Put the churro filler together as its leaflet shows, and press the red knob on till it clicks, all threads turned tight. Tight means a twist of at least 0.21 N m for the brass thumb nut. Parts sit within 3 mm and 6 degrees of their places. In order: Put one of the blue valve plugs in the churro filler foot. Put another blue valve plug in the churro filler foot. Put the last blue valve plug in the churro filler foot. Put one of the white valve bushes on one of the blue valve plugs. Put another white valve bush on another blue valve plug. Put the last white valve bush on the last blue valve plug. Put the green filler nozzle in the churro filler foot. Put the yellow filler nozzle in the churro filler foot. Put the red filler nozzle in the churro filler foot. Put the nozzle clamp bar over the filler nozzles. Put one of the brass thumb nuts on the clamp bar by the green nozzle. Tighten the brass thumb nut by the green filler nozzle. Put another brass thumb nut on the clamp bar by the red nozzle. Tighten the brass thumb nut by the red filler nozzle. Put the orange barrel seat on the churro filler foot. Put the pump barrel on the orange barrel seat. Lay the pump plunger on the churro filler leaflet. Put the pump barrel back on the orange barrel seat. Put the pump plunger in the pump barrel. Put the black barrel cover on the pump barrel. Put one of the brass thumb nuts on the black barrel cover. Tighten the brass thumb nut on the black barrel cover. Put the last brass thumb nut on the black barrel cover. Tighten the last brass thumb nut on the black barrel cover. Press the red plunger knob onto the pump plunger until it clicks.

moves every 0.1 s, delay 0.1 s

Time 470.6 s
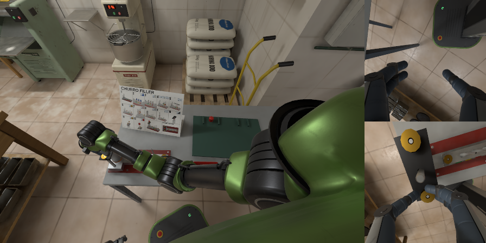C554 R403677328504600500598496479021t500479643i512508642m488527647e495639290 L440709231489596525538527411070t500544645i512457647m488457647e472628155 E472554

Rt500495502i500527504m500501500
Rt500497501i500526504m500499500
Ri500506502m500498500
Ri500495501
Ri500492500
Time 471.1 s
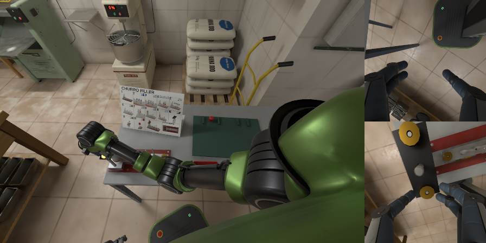C554 R402677328505600499598495479042t500472645i512535647m488528647e494639291 L440709232489596525538527411070t500544645i512457647m488457647e472628157 E472554

hold
hold
hold
Ri500499500
hold
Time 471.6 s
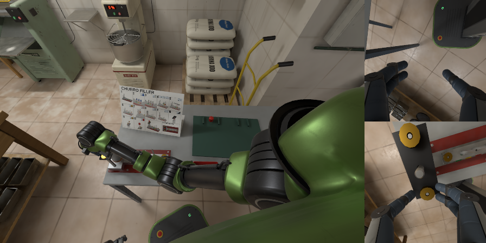C554 R402677328505600499598495479039t500472645i512528647m488528647e494639291 L440709232489596525538527411070t500544645i512457647m488457647e472628156 E472554

hold
R502500499
hold
hold
R502499499
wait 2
R502494500
R502488500
R502478500
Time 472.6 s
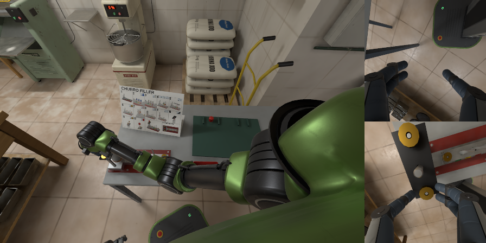C554 R403676327505600499598495479039t500472645i512528647m488528647e495639290 L440709232489596525538527411070t500544645i512457647m488457647e472628156 E472554

R505470501499500499500
R519464506
R536463512499501498500t500499501i500501500
R555471518499501498500
R569481523t500498500m500501500
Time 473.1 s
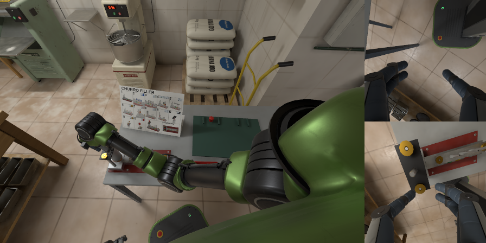C554 R409665330506600499598494479039t500471645i512528647m488528647e495639292 L440709232490596525538527411070t500544645i512457647m488457647e472628157 E472554

R577492526499501498500i500501500
R580500527499502498500t500498500i500502500m500502500
R581505528
R580508529499503499500t500498500i500502500m500502500
R579510530499503499500m500502500
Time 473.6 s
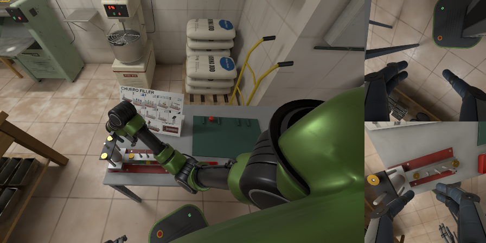C554 R438662339507600497597493477043t500469646i512530647m488529647e510647293 L440709232489596525538527411070t500544645i512457647m488457647e472628156 E472554

R578512531500504499500t500498500i500502500m500502500
R577514533500505499500
R576516534500506499500t500498500i500502500m500502500
R575517536500507499500
R573519538500508499500t500498500i500502500m500502500
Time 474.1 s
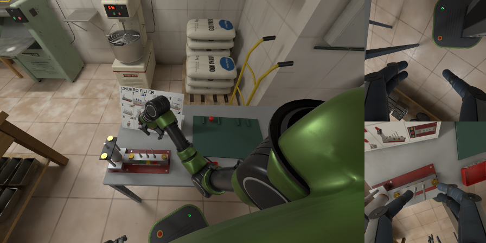C554 R468668352507600496595492471048t500467645i512532647m488532647e526652290 L440709232489596525538527411070t500544645i512457647m488457647e472628156 E472554

R572520539500509499500m500502500
R570522540500510500500
R570523542500511500500
R568525543501511500500
R567526544501512499500
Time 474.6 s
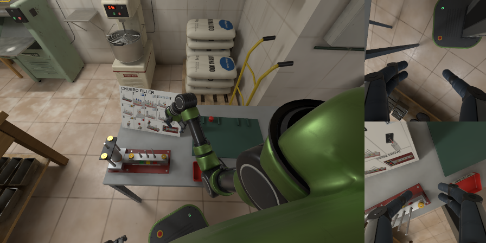C554 R496676368506600495591492459051t500465645i512533647m488534647e535654290 L440709232489596525538527411070t500544645i512457647m488457647e472628156 E472554

R565527545501512499500
R564528547501513499500
R563529548501513499500
R561531549502513499500
R560532549502512499500
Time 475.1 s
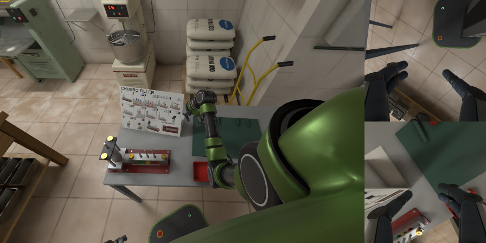C554 R521687386506600494583492444051t500465645i512533647m488534647e540652296 L440709232489596525538527411070t500544645i512457647m488457647e472628156 E472554

R558532549502512499500
R556532548501511499500
R552530545501510499500
R547527541501508499500
R540523535501507500500
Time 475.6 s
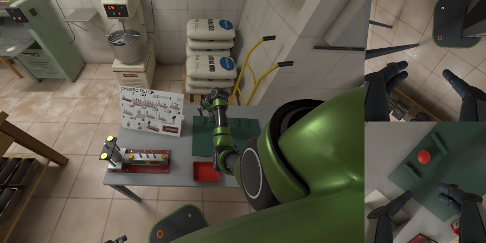C554 R543700404505600493573492432051t500465645i512533647m488534647e546647309 L440709232489596525538527411070t500544645i512457647m488457647e471628156 E472554

R533519528501505500500
R523516520
R514513512501502499500
R507508506
hold
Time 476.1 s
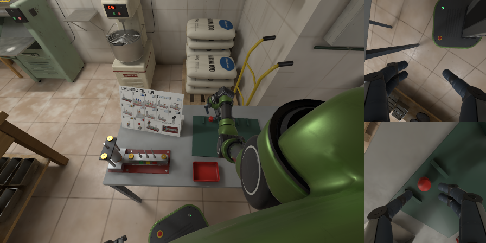C554 R554708414505600494569492428051t500465645i512533647m488534647e551641319 L440709231489596525538527411070t500544645i512457647m488457647e471628156 E472554

R501501500
hold
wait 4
R498498499
R497498498
hold
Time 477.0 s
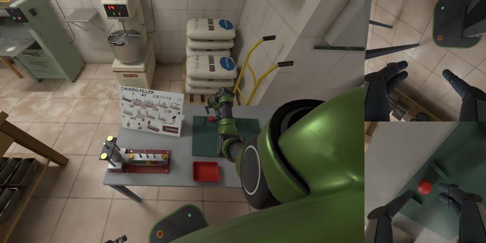C554 R554708414506600494569492428051t500465645i512533647m488534647e551641320 L440709232489596525538527411070t500544645i512457647m488457647e471628156 E472554

hold
R500499499
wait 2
R500507499
R500515499
R500522499
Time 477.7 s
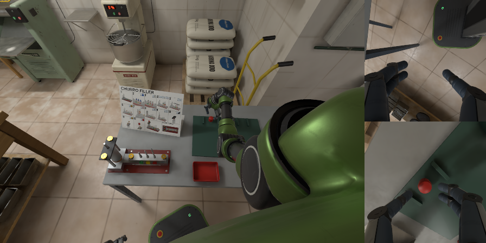C554 R554709414506600494569492428051t500465645i512533647m488534647e551641320 L440709232489596525538527411070t500544645i512457647m488457647e471628156 E472554

R500522499
R500518499
R500512499
hold
R500502499
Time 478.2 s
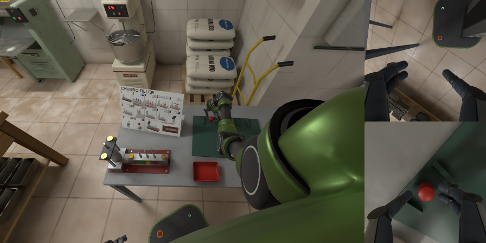C554 R554717414506600494569491428051t500465645i512533647m488534647e551640322 L440709232489596525538527411070t500544645i512457647m488457647e471628156 E472554

hold
Rt500504500i500496500m500496500
Rt500505500i500495500m500495500
Rt500505500i500495500m500495500
Rt500505500i500495500m500495500
